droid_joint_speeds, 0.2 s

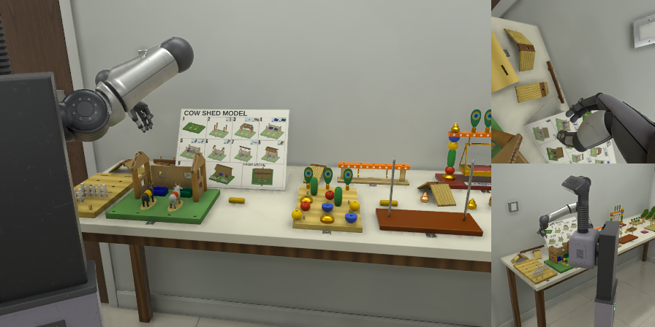R joints 152 60 26 121 -112 -86 75, 441 -335 997, -22 -34 -92, 83 -55 0, 24, tips 13 21 104, 20 57 105, 5 58 105, -8 34 55. Torso joints 750. Base. Camera -900 -170 1296, 89 -34 -32, -37 -93 -3

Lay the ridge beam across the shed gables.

[-0.01, -0.01, 0.01, 0.00, 0.01, 0.00, 0.01, 0.71, 0.000, 0.000, 0.000, 0.000, 0.000, 0.000, 0.000, 0.000, 0.000, 0.000, 0.000, 0.000, 0.000, 0.030, -0.011, 0.55]
